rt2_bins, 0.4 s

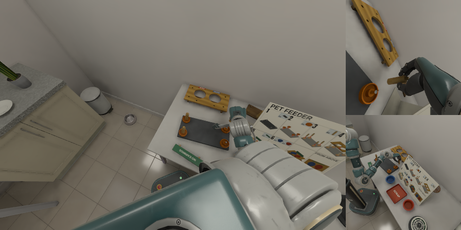R 303 -487 120, 2 -49 -87, 89 -38 24, 17, tips 16 29 124, 24 61 126, 6 61 125, -10 43 56, -22 42 51. Base. Camera 112 -28 725, 47 -17 -86, -35 -94 0

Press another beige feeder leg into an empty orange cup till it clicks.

0 157 65 133 127 131 43 160 128 119 128 128 139 128 128 138 128 128 127 130 128 128 128 128 128 128
